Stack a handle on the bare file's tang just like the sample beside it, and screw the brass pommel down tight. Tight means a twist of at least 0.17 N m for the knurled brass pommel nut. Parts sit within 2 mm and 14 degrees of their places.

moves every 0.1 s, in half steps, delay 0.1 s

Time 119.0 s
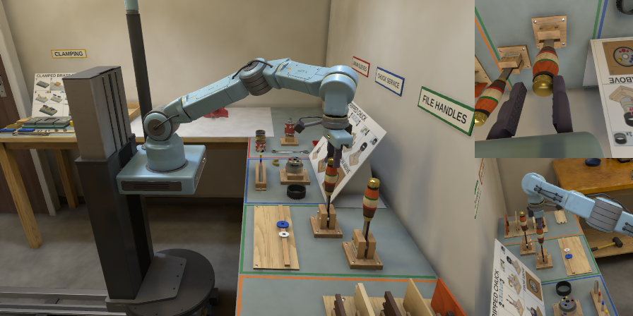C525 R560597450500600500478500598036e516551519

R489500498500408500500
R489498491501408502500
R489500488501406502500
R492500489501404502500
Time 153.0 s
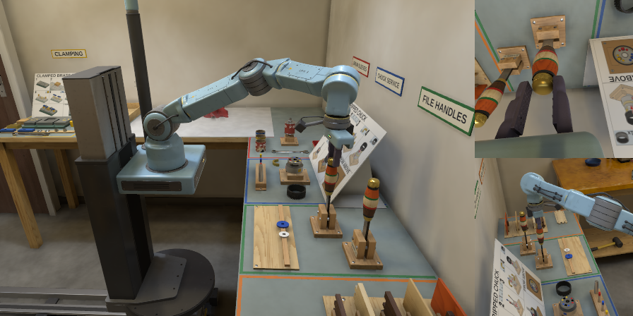C525 R561597450499600501494499600034e515551516

hold
R501500494499502498500
R500500493496502498500
R499494496497502500500
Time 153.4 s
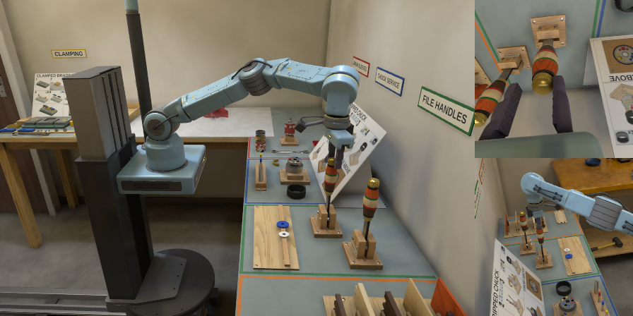C525 R561597450500600501495499600042e515551516

R498486501
R495472506
R486458515
R470456523
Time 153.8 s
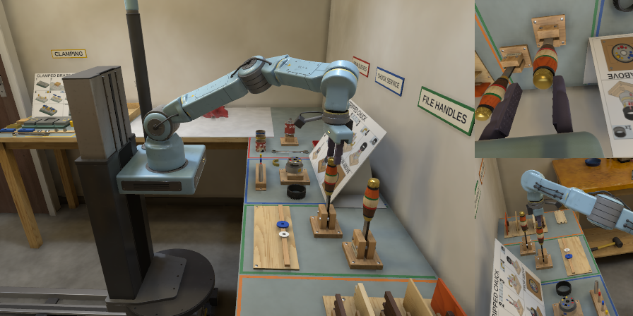C525 R560593450500600500496500600042e514549517

R454462532
R438470543
R428476550500500500500
R427480549
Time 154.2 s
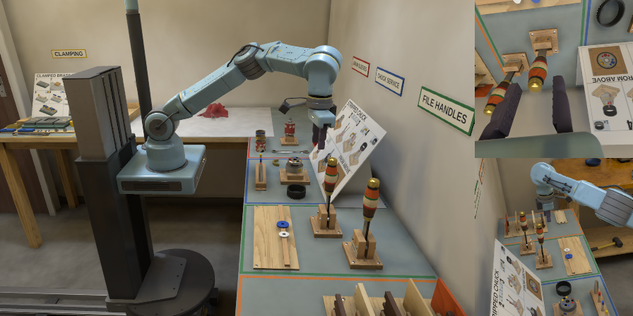C525 R549586458500600500496500600042e511540528

R436482542
R453488530e488482545
R472494519500500500500
R489498508
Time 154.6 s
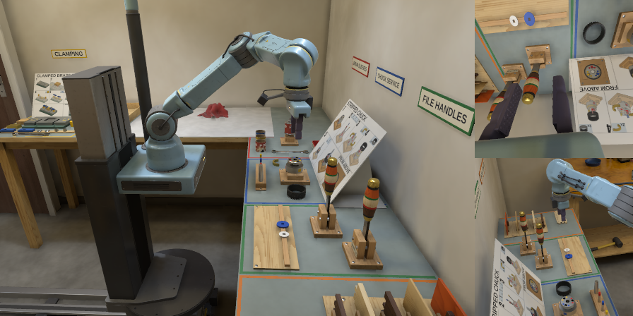C525 R537582466500600500496500600042e507533542

hold
hold
hold
hold
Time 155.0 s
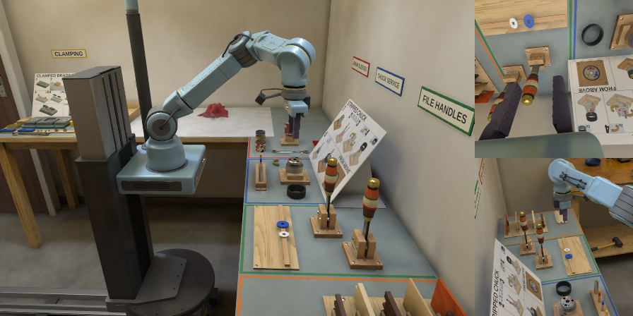C525 R536582467500600500496500600042e507532543

hold
hold
hold
hold
